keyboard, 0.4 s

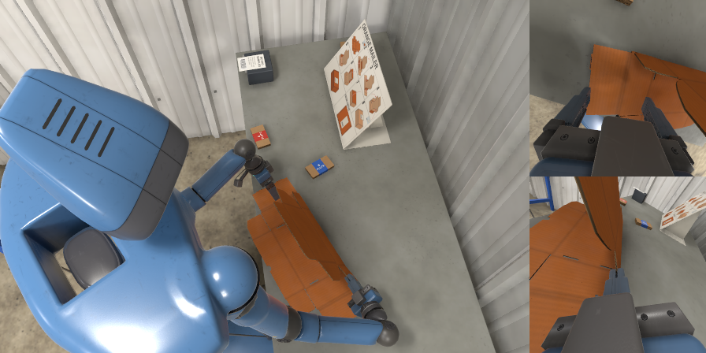R 187 1561 437, -37 38 85, 69 -50 52, 2. L -77 1556 783, 34 92 -19, 44 -34 -83, 94. Base. Camera 2404, -6 88 47, 100 6 0

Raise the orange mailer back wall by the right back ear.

R> a11 f7 s6 i6 q3 l14 x1
